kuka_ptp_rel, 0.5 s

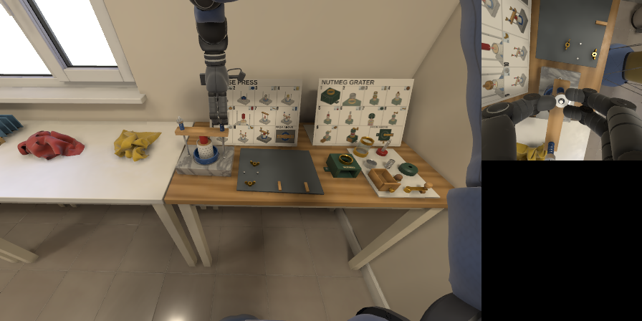R joints 132 18 -116 105 -69 37 -2, 695 -1 1035, -3 -1 -100, -100 7 3, 12, tips 0 -20 158, 15 14 161, -15 13 160. Torso joints 527. Base. Head -6 42. Camera 139 -12 1349, 73 -8 -68, -11 -99 0

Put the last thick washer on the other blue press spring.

PTP_REL {A1 -0.67, A2 0.04, A3 -0.03, A4 0.25, A5 0.24, A6 -0.76, A7 0.28}
GRIP(0.0)
